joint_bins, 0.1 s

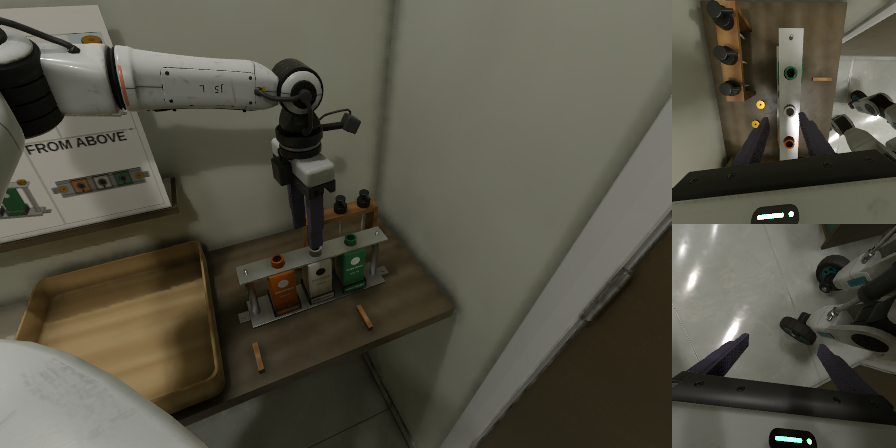R joints -48 5 28 59 -111 48 -16, -136 -317 484, 2 35 -94, 89 42 18, 128. L joints 111 54 -116 92 -78 80 8, 494 329 975, 0 0 -100, -44 -90 0, 54. Torso joints 391. Base. Head 32 40. Camera 142 45 1370, 65 41 -64, 53 -85 0

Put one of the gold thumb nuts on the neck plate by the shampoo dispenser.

128 128 128 128 128 128 128 255 128 135 126 124 126 128 150 109 128 128 128 128 128 128
